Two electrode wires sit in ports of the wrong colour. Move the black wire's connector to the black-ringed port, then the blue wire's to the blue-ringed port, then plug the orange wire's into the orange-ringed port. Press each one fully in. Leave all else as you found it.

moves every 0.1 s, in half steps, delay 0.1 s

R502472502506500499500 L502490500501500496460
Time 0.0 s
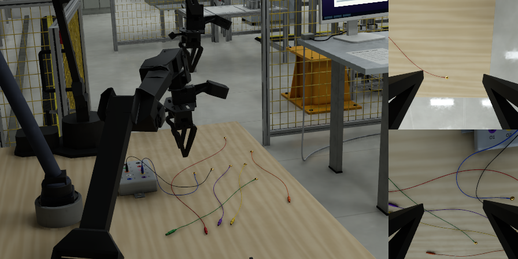C518 R492627591499600498482502598066 L496605695498600500483500599066

R500466498 L499490494501500496460
R499458492 L495490485501500496460
R494450466 L482496460501500496462
R487436437509500497500 L467504431498500498500
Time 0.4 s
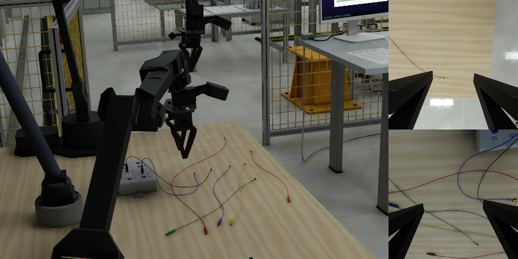C518 R492628590499600496482504598066 L496605694498600500482500598041

R478430407 L454512403498500498500
R473434386 L444518387498500498500
R471442375 L440520378498500498500
R471450373 L437520373498500498500
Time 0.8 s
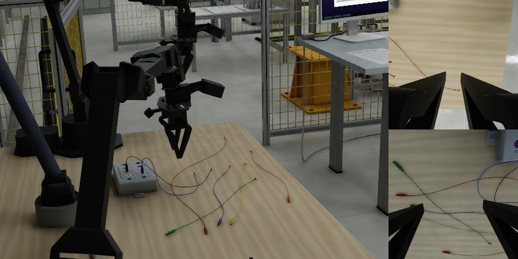C518 R489622576499600497482503598066 L489609680497600500481500598017

R471462373 L439524372496500499500
R472474371 L441526370496500499500
R473482376 L443528370496500499500
R475484384 L441528372496500499500
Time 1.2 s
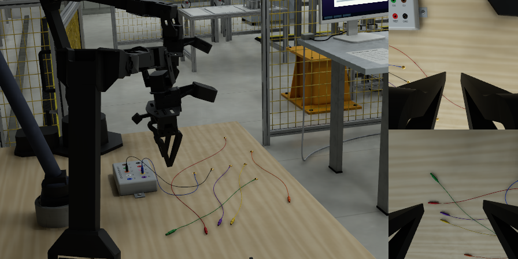C518 R484620556499600498482502598066 L479614660496600499479500598017

R480486407 L441528370496500501500
R487486435 L444526368
R494488462 L442526366497500504500
L440526364
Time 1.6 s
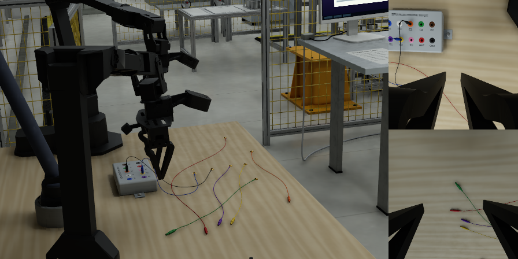C518 R480620541499600498482502598066 L470619640494600498478500598017

L442524366496500501500
R502484498 L443524372
L451526396494500501500
L462530426
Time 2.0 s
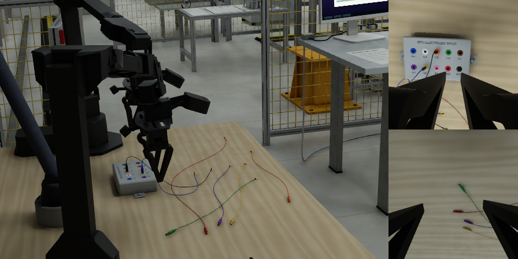C518 R480620540499600498482502598066 L460625620492600499477499597017

L479524456
L492514476
L496506489
hold
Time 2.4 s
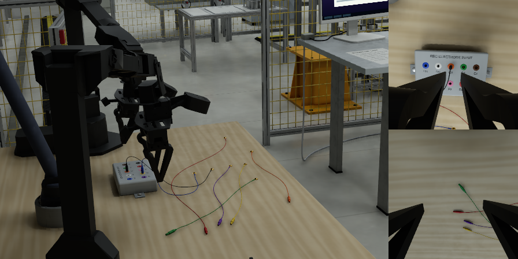C518 R480620540499600498482502598066 L457630614492600497478501597017

hold
L497498495
hold
L497500495498498498500
L499504494499498496500
L499518494499498494500
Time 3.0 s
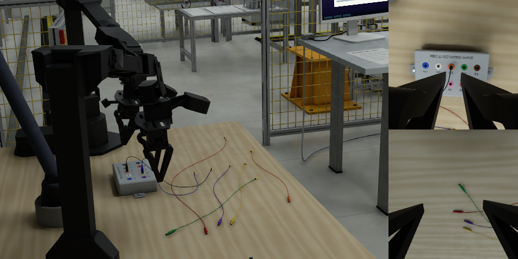C518 R480620540499600498482502598066 L457630614492600497477501597017

L501536492502498490500
L501550492
L499556492501500492500
L499550496
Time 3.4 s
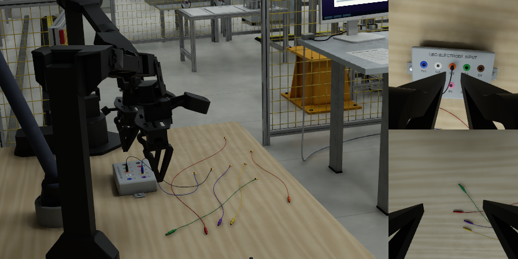C518 R480620540499600498482502598066 L458635613496600498476501597017

L498538498
L496524497
hold
hold
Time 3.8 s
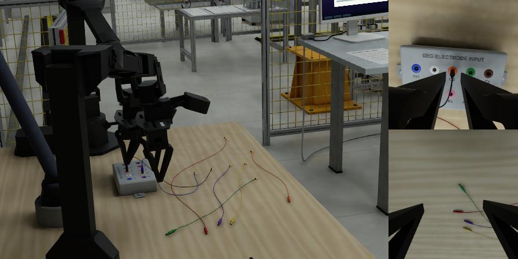C518 R480620540499600498482502598066 L458643613498600498476501597017

hold
hold
L499500496
L499504496
L501508496
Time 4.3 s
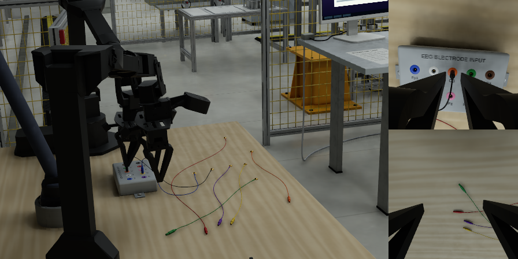C518 R480620540499600498482502598066 L458643613498600498476501597017

L501510496
L501508496
hold
L499502496
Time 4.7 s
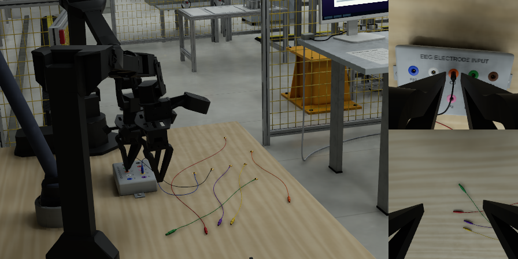C518 R480620540499600498482502598066 L458645613498600498476501597017

hold
L498498498500502500483
hold
hold
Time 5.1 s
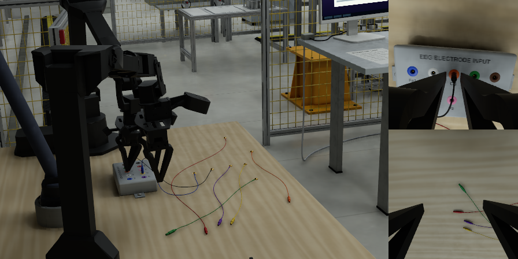C518 R480620540499600498482502598066 L458646612498600498476501597011

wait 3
L504484490496500497500
L507474485494500497500
L511464484
L513454484
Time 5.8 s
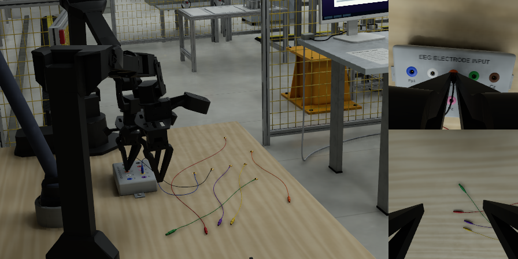C518 R480620540499600498482502598066 L458646613498600499476500597005

L515448486
L514446492492500497500
L515450509
L517458529494498497500
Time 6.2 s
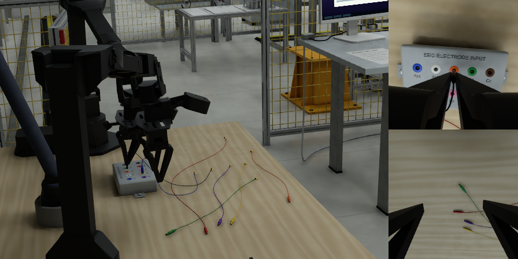C518 R480620540499600498482502598066 L458642613497600500476499597005

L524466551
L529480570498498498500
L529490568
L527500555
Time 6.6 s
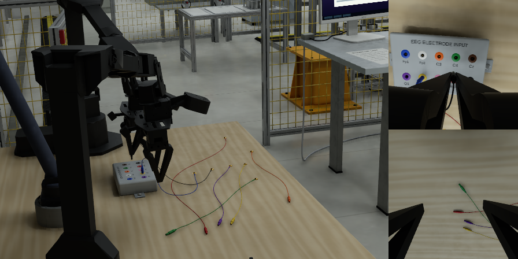C518 R480620540499600498482502598066 L461639620497600499476500597005

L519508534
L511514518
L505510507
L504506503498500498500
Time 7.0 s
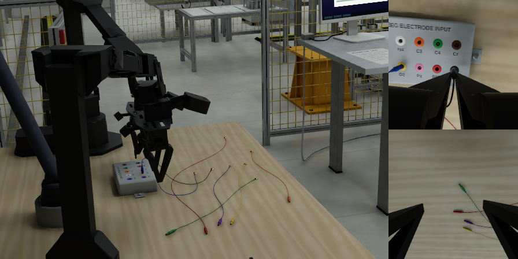C518 R480620540499600498482502598066 L463641626497600500475500597005

L504500501
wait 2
L506498501
L508500501
L510502502
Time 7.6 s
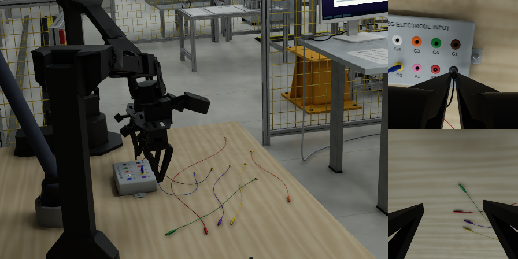C518 R480620540499600498482502598066 L464642626498600499475500597005

L512504502
L510504502
hold
hold
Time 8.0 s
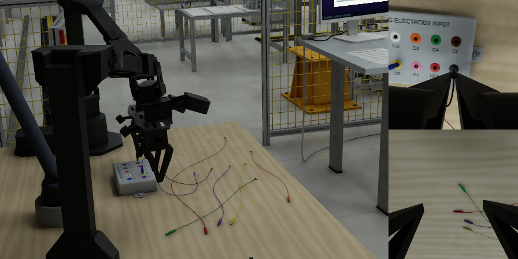C518 R480620540499600498482502598066 L464643627498600499475500597005

hold
L506500503
L506502503
L506504503
L504506503
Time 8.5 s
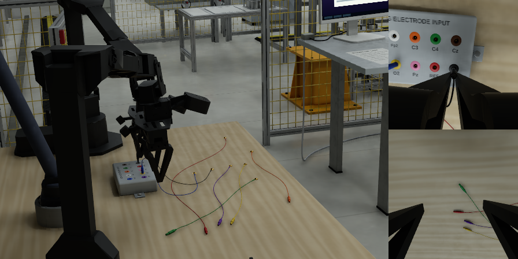C518 R480620540499600498482502598066 L465644627498600499475500597005

L503508505500500500500
L501510504
L499514504502500500500
L495516503
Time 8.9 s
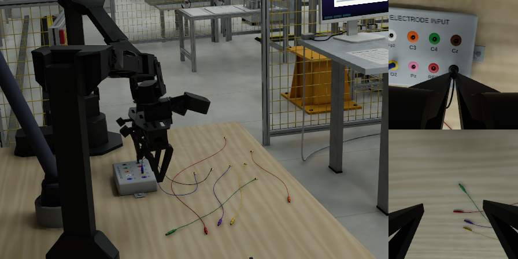C518 R480620540499600498482502598066 L465645627498600499475500597005

L495516503502500502500
L495516505
hold
hold
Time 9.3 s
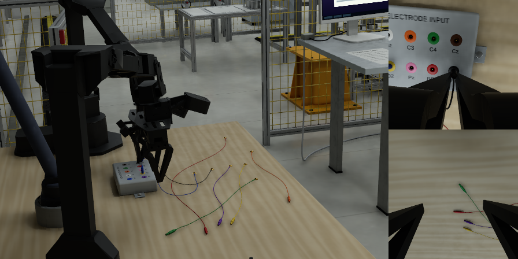C518 R480620540499600498482502598066 L465646627498600499475500597005

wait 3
L498502500500500500500
L501496496498500500512
L503494496
hold
hold
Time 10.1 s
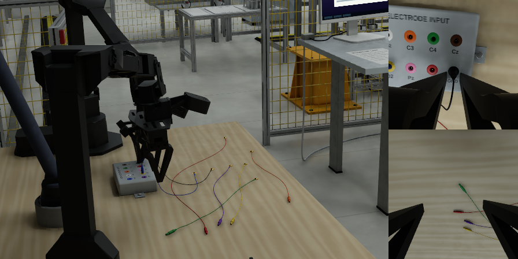C518 R480620540499600498482502598066 L464646627498600499475500597017

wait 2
L507484493496500497500
L512472492
L512452490
L515430486
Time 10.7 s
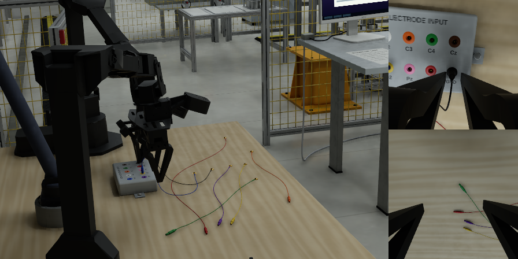C518 R480620540499600498482502598066 L464646627497600500475499597017

L514414476495506495500
L515408462495516495500
L514426431495534495500
L514452405497550495500
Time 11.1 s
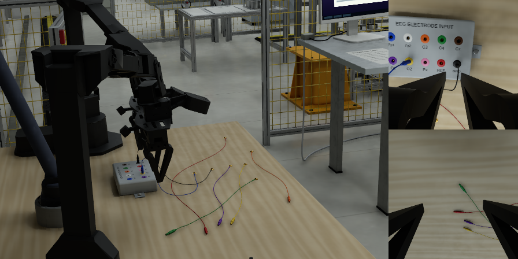C518 R480620540499600498482502598066 L466636625496600501479498598017

L514486397498554498500
L514514409500546498500
L509538439498532498500
L502552468
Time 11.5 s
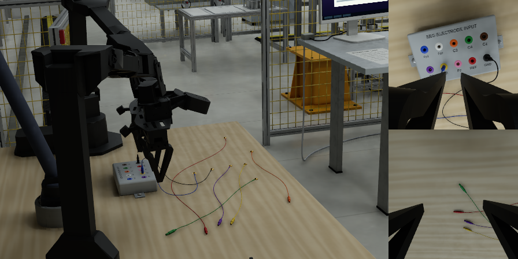C518 R480620540499600498482502598066 L467635611497600502506498600017

L499546484
L497536495
L496520497498504500500
hold
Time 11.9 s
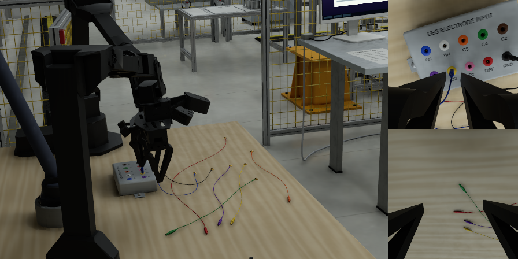C518 R480620540499600498482502598066 L467643609498600501510499600017

hold
hold
hold
L502496490
L505498485
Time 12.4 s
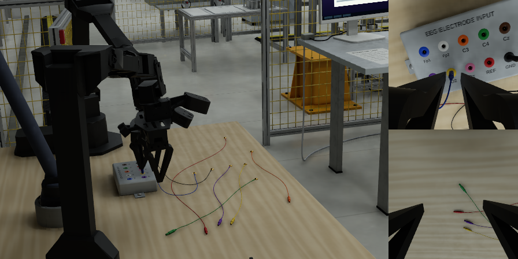C518 R480620540499600498482502598066 L467644609498600502511499599017

L505498483
L505496481
hold
hold
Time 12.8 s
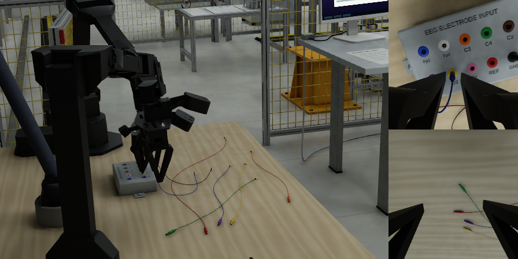C518 R480620540499600498482502598066 L468646609497600503511498599017

hold
L503488484494502497483
hold
hold
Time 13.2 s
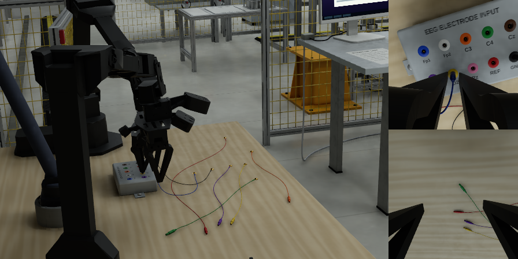C518 R480620540499600498482502598066 L468646608497600503511498599008

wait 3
L502480486
L503472484494500497500
L505460485
L505448485
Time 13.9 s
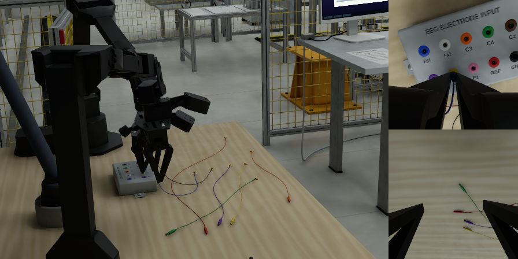C518 R480620540499600498482502598066 L468646608497600503511498599005

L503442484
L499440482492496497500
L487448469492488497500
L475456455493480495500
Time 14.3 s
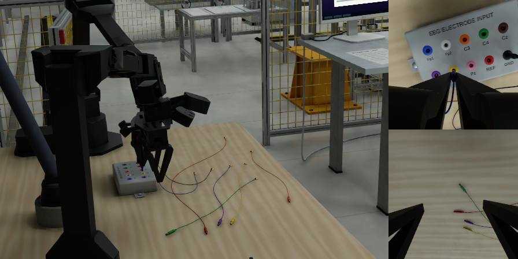C518 R480620540499600498482502598066 L468642608496600504510497599005

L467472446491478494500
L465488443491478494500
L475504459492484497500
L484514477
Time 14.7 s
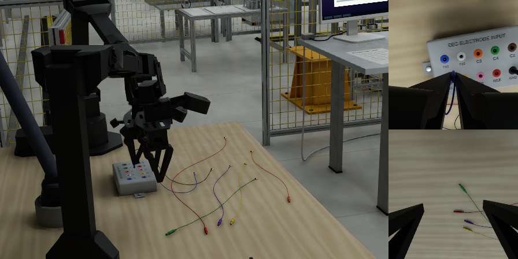C518 R480620540499600498482502598066 L463639603497600502498498600005

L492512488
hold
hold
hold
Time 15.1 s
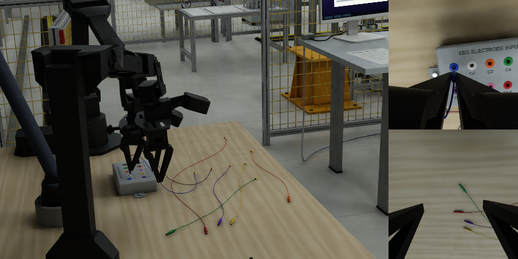C518 R480620540499600498482502598066 L462642601498600500494500600005

hold
L495498495
L493500495
L492504497
L490506496
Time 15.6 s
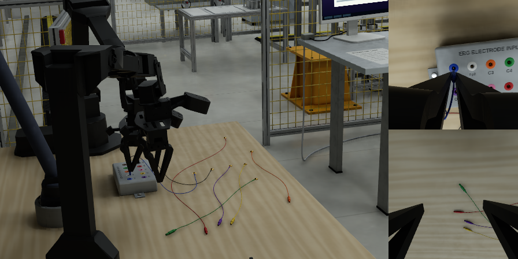C518 R480620540499600498482502598066 L461643601498600500494500600005

hold
L493500495
L495498495
hold
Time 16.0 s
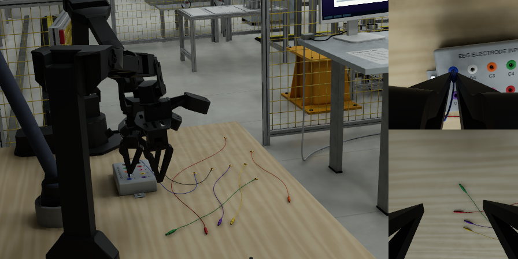C518 R480620540499600498482502598066 L461644601498600500494500600005

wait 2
L501500496
L504504499
L504508501
L504510503500500500500
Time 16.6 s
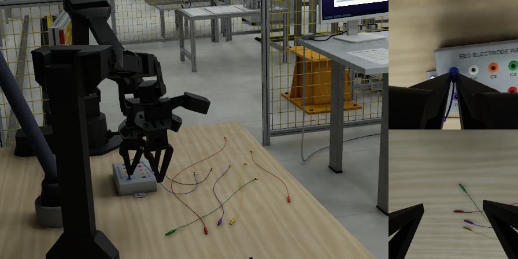C518 R480620540499600498482502598066 L461645601498600500494500600005

L501514504
L499518504502500500500
L499520506
L499518506504500503500
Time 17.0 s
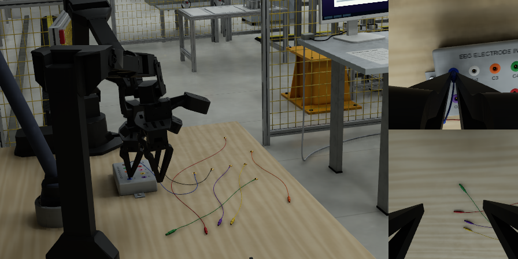C518 R480620540499600498482502598066 L461646601498600500494500600005

hold
hold
L500500500500500500500
L503490496498500498512
L503488494
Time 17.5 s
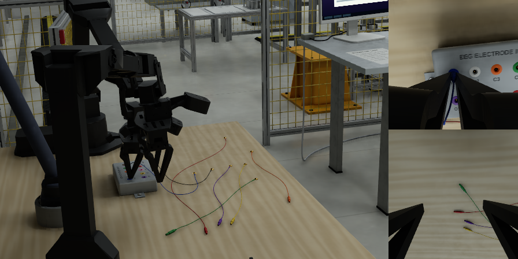C518 R480620540499600498482502598066 L461647601497600500493500600005

L503488494496498497500
hold
hold
hold
